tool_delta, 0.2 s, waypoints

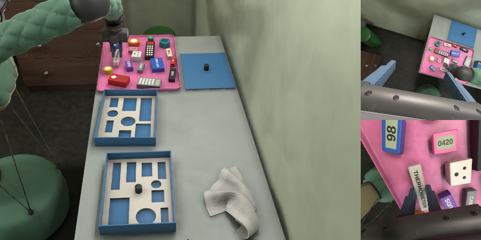R -269 925 1544, 0 100 0, 100 0 -2, 23. L -329 488 1805, 43 90 6, 14 0 -99, 110. Base. Camera 966, 1 65 76, 100 -2 0

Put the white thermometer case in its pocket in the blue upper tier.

R498500475500500500477 L500500500 B500500500
